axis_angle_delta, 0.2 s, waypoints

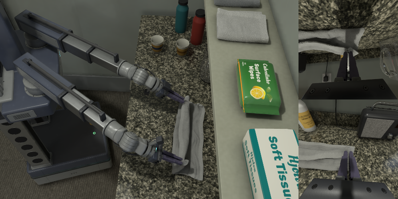R 590 -715 101, 78 -28 -55, -34 -94 0, 4. L 700 -415 94, 75 -30 -59, 38 93 0, 4. Camera 364 -1160 1174, 14 58 -80, 97 -25 -1

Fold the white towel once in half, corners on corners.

right position: -4.0 1.7 1.1; rotation: -0.34 -0.94 0.03 3.2; gripper: 0.5
left position: -3.7 2.1 0.9; rotation: -0.43 -0.90 -0.02 3.0; gripper: 0.6
